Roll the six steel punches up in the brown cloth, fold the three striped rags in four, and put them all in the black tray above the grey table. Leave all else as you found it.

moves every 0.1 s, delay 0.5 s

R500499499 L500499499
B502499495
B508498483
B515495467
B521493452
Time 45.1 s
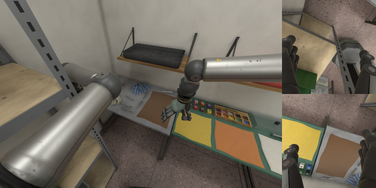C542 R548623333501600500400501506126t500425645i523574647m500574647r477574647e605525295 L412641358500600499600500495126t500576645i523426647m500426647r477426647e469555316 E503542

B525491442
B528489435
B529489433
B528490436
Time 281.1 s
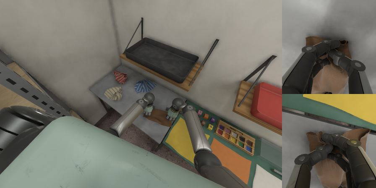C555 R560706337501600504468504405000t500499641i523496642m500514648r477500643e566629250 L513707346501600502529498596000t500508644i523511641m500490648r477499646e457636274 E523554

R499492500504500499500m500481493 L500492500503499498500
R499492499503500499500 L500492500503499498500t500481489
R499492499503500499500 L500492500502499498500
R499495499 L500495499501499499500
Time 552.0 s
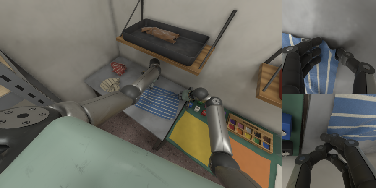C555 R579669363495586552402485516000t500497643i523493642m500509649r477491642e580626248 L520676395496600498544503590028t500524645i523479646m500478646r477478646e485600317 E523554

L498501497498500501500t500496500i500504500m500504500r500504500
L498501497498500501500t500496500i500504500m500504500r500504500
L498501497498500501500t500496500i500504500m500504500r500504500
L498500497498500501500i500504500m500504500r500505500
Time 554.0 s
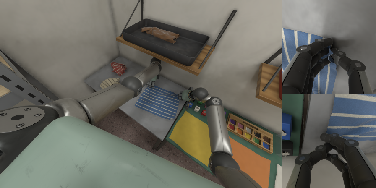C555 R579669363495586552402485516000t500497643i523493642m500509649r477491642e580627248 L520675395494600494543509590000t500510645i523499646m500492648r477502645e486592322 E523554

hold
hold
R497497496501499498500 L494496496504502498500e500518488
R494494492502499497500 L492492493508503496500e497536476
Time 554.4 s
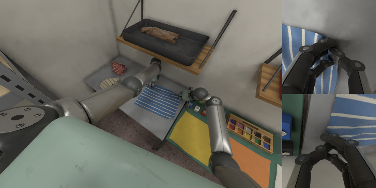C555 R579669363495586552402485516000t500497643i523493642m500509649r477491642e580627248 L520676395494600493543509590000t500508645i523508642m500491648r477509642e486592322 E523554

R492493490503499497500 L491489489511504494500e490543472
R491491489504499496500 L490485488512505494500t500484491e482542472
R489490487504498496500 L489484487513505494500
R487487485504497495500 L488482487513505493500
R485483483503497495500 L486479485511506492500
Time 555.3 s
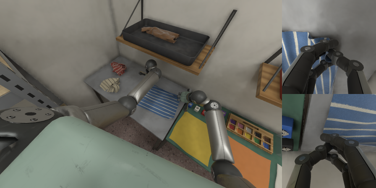C555 R574664357500582557401491512000t500497643i523493642m500509649r477491642e582630238 L515668390506599516551483585000t500504643i523509642m500488650r477509642e475619304 E523554

R479483476501497496500 L480481479505504496500
R478486475500497497500 L479484479502504498500
R477488473500497497500 L479487478500503499500
R477488473500498497500 L479488477500503500500
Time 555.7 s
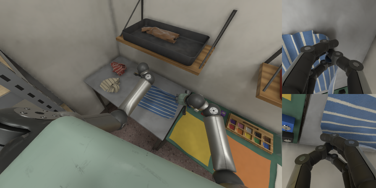C555 R567656348504580560400500507000t500498643i523493642m500509649r477491642e580632232 L509658383521593531553463576000t500504643i523509642m500488650r477509642e465630290 E523554

R478489473500498497500 L479488476500504500500
R482491478500498498500 L483490480500503500500
R491495489 L492495491
L499499498
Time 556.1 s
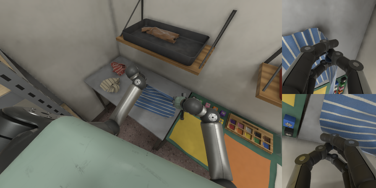C555 R557648338506579561400505503000t500498643i523493642m500509649r477491642e573636226 L500650374529589536555454570000t500504643i523509642m500488650r477509642e453634284 E523554

hold
hold
hold
hold
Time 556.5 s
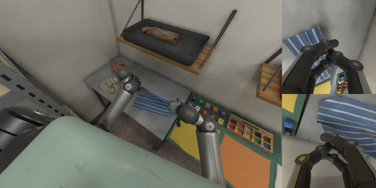C555 R549644328507578562400509500000t500498643i523493642m500509649r477491642e567638221 L492645365530588535558453567000t500504643i523509642m500488650r477509642e444636281 E523554

R499499498
hold
hold
hold
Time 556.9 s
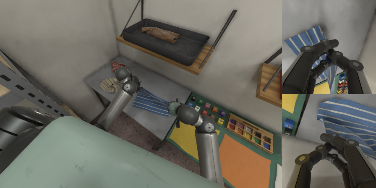C555 R549644328507578562400509500000t500498643i523493642m500509649r477491642e567638221 L492646365530589535558454567000t500504643i523509642m500488650r477509642e444635281 E523554

hold
hold
hold
hold
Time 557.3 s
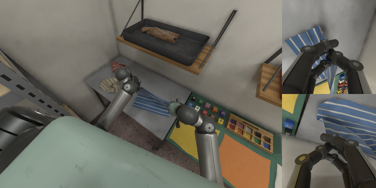C555 R549644328507578562400509500000t500498643i523493642m500509649r477491642e567638221 L492646365530589535558454567000t500504643i523509642m500488650r477509642e444635281 E523554

hold
Le504500497
R500496499e502496500 L500496499
R500489499e501490500 L500489499e502490499
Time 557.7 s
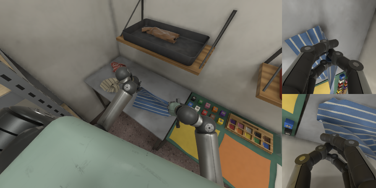C555 R549644328507578562400509500000t500498643i523493642m500509649r477491642e567638221 L492646365530589535558454567000t500504643i523509642m500488650r477509642e444635281 E523554

R500482499e500483501 L499482499e501483500
R500476499e495480501 L499476499e500479502
R500472499e485481502 L499472499e497477505
R500476499e491481502 L500475499e498479504
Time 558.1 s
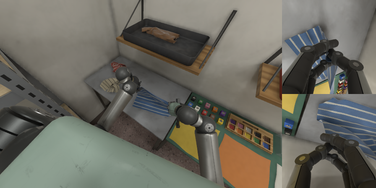C555 R549644328507578562400509500000t500498643i523493642m500509649r477491642e567638221 L492646365530589535558454567000t500504643i523509642m500488650r477509642e444636280 E523554

R500479499e500480501 L500479499e501480501
R500481499e504480501 L501481499e503481499
R500480499e501480501 L501480499e502480500
R501479499e500480501 L500479499e501480501
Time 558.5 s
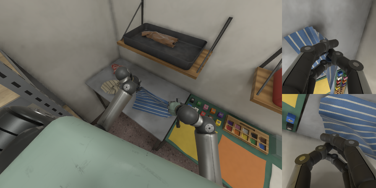C555 R549643328507578562400509500000t500498643i523493642m500509649r477491642e563638221 L492644365530589535558454567000t500504643i523509642m500488650r477509642e443635282 E523554

R500480499e502480501 L499480499e502480500
R500480499e502480501 L500480499e502480500
R500482499e508479501 L500482498e503480498
R500488499e516480500 L500488498e506484495
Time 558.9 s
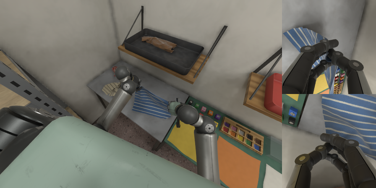C555 R549643328507578562400509500000t500498643i523493642m500509649r477491642e563638221 L492644365530589535558454567000t500504643i523509642m500488650r477509642e443635282 E523554

hold
hold
hold
hold
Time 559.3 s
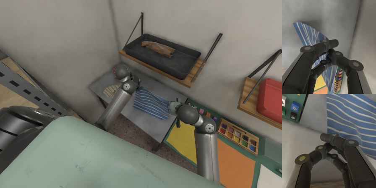C555 R549643328507578562400509500000t500498643i523493642m500509649r477491642e564638221 L492644365530589535558454567000t500504643i523509642m500488650r477509642e444635281 E523554

hold
hold
hold
hold
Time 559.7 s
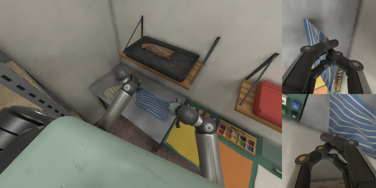C555 R549644328507578562400509500000t500498643i523493642m500509649r477491642e567638221 L492646365530589535558454567000t500504643i523509642m500488650r477509642e444636280 E523554

hold
hold
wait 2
R494496491499501500500 L495495494503505503500
R489492484498503500500 L489491488506510505500
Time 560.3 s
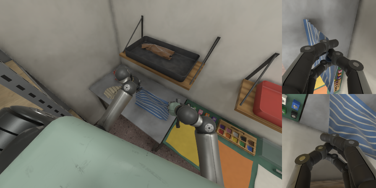C555 R549644328507578562400509500000t500498643i523493642m500509649r477491642e567638221 L492646365530589535558454567000t500504643i523509642m500488650r477509642e444636280 E523554

R486490482498503499500 L485489485506511506500
R485490482498503499500 L486490485506511506500
R486491483498503499500 L488490486506511506500
R488492484498503499500t500514492 L488490487506511506500
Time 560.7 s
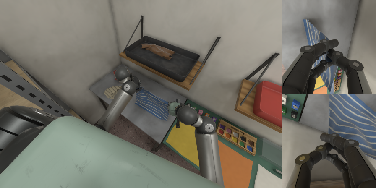C555 R548644326507579561400509500000t500498643i523493642m500509649r477491642e564638220 L491645364530589535561454565000t500504643i523509642m500488650r477509642e442636279 E523554

R488492483498503500500 L488490486506511506500
R488491484498502500500 L488491487506510506500
R492494489 L492494491504506504500
hold
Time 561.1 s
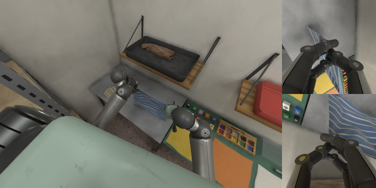C555 R542640319511580558401510505000t500498643i523493642m500509649r477491642e558639218 L486641359528588539574455549000t500504643i523509642m500488650r477509642e434636276 E523554

hold
hold
R500499499500501500500
hold
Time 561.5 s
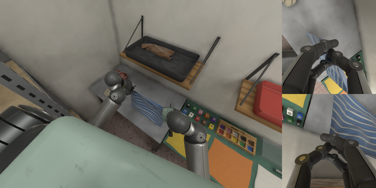C555 R538637313513582556401510507000t500498643i523493642m500509649r477491642e554639216 L481638354526587542584458534000t500503643i523509642m500488650r477509642e428636272 E523554

hold
L501499499
R501500499
hold
